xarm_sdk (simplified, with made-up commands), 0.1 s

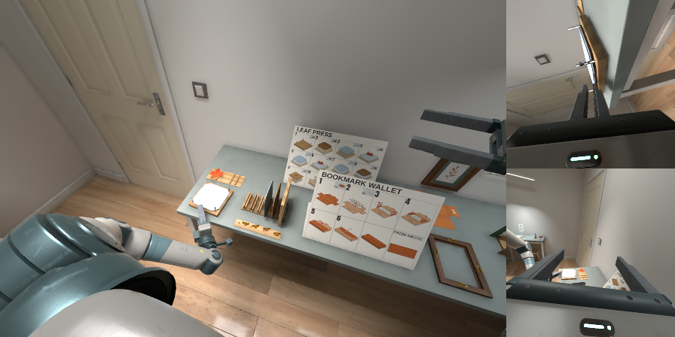R 659 -60 574, 11 99 -10, 99 -11 0, 128. L 459 540 44, 61 78 -11, -15 -2 -99, 13. Base. Camera 125 45 833, 60 39 -70, 54 -84 0
right.set_servo_cartesian([658.7, -60.0, 574.3, 177.3, -84.3, 86.6])
right.set_gripper_position(850)
left.set_servo_cartesian([458.8, 540.2, 43.9, -96.3, 5.9, -38.8])
left.set_gripper_position(84)
base.move(0.0, 0.0, 0.0)

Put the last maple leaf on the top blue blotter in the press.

right.set_servo_cartesian([658.5, -60.0, 574.4, 176.8, -84.4, 87.2])
left.set_servo_cartesian([466.3, 541.5, 44.6, -96.4, 5.9, -38.8])
